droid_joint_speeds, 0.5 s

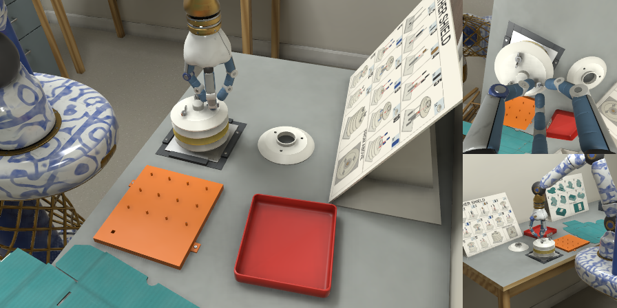R joints -4 18 21 113 -9 51 37, 435 148 118, 1 -1 -100, 99 -13 1, 21, tips 0 -19 147, 16 9 146, -16 9 147. Torso joints 526. Base. Camera 729 -473 614, -28 67 -69, 94 34 -6

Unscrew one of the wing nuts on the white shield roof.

[0.13, 0.05, 0.16, 0.03, -0.09, -0.05, -0.34, 1.00, 0.000, 0.018, -0.001, -0.012, -0.006, 0.000, 0.015, -0.009, 0.001, 0.000, 0.000, 0.000, 0.000]
